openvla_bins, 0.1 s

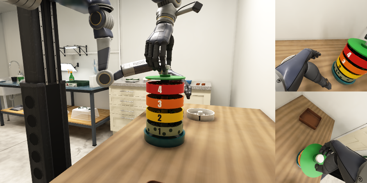R 95 -88 564, 12 93 35, -49 36 -79, 41, tips 15 19 124, 21 75 125, 4 75 125, -12 76 122, -28 78 109. L 162 6 740, -26 81 -53, -92 -5 38, 96, tips 15 12 123, 21 -106 124, 4 -106 125, -13 -107 122, -28 -104 102. Base. Camera 268, -1 -99 -16

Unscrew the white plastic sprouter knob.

128 128 128 128 128 128 110 128 128 128 128 128 128 128 128 128 128 128 128 128 128 128 128 128 128 128 128 128 255 128 128 128 128 128 128 128 128 128 128 128 128 128 128 128 128 128 128
